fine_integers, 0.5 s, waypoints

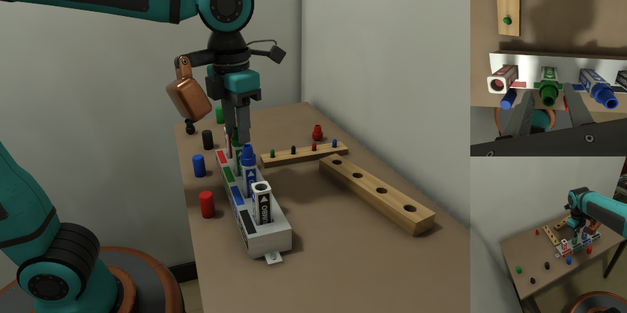R 465 -136 134, 0 0 -100, 11 -99 0, 40. Camera 266 -667 402, 29 82 -49, 92 -38 -9
46485,-13582,13362,-31343,-1737,17,4028

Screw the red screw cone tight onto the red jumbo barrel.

50799,-11872,16062,-28677,-12842,-6,4627
